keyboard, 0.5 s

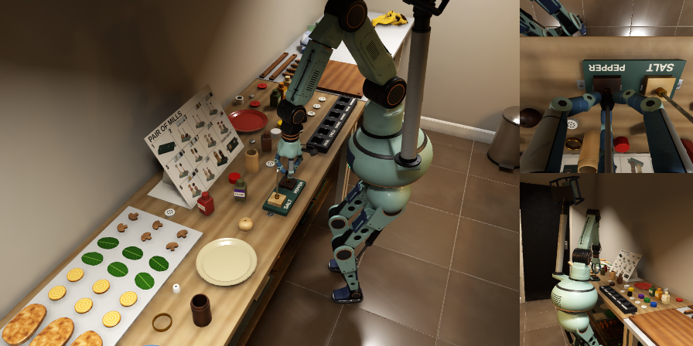R 97 1011 1263, 0 100 0, -83 0 -56, 20, tips 0 -17 146, 16 10 146, -16 9 146. Base. Camera 1088, -1 63 78, 100 1 0

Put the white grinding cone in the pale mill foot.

> a1 r53 q8 z25 thumb 0 -15 0 index 12 6 1 middle -11 6 1
